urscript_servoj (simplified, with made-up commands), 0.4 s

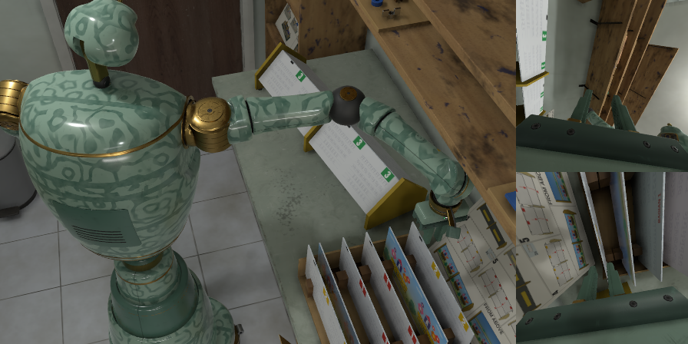R joints 104 68 90 64 52 100 -5, -33 -777 200, 0 0 -100, -40 92 -1, 18. L joints 28 18 -73 76 -136 -73 -60, 381 -49 152, 29 -71 64, -23 60 77, 36. Torso joints 422. Base. Camera -908 -519 1357, 66 12 -74, 16 -99 -2
right: servoj([1.8182, 1.1825, 1.5729, 1.1162, 0.9028, 1.7392, -0.0934])
right: rq_move(213)
left: servoj([0.4841, 0.3203, -1.2738, 1.3179, -2.3790, -1.2714, -1.0510])
left: rq_move(172)
set_torso([0.422])
set_base([0.000, 0.000, 0.0000])

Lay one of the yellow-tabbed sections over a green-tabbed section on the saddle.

right: servoj([1.7933, 1.4196, 1.7367, 0.8298, 0.8639, 1.6004, 0.0336])
set_base([0.000, 0.000, 0.0002])
